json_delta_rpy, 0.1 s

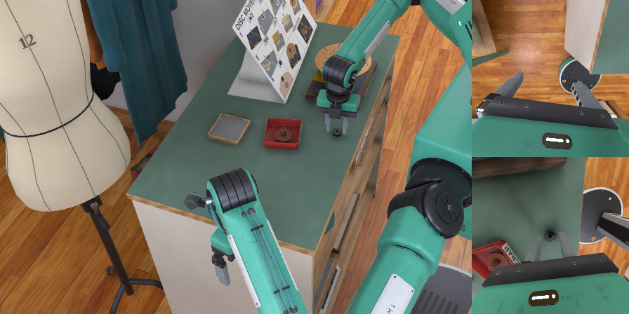R 445 -109 28, -1 -1 -100, -96 -27 1, 36. L 348 488 224, 0 0 -100, 0 -100 0, 110. Base. Camera -75 965 1209, 44 -52 -73, -82 -57 -9

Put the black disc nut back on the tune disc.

{"right": {"position": {"x": 0.2, "y": 0.4, "z": -3.1}}}
